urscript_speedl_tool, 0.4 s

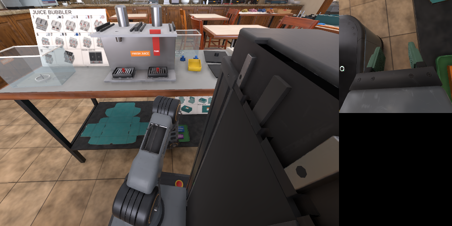R -122 763 440, -76 65 -3, -4 1 100, 56. Base. Head -83 43. Camera 1051, 0 68 73, 100 0 0

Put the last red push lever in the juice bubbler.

speedl(in_tool([-0.127, -0.003, 0.079, -0.03, 0.08, 0.05]), a=5)
rq_move(102)
set_base([0.000, 0.000, 0.000])
set_head([0.00, 0.00])
